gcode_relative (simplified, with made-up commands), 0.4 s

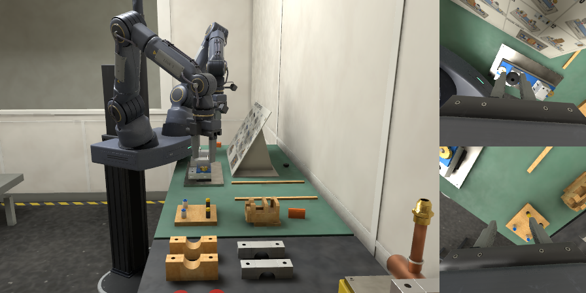R 476 -312 162, 0 0 -100, 97 -22 0, 62. L 317 64 202, 0 1 -100, 80 -59 0, 24. Base. Camera 1017 -1212 449, -46 86 -24, 88 47 0

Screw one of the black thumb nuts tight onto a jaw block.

T1 G91 G1 X0.2 Y-0.5 Z-0.3
T2 G91 G1 X-40.6 Y-47.4 Z-57.5 A-0.2 B0.0 C17.9 S0.0
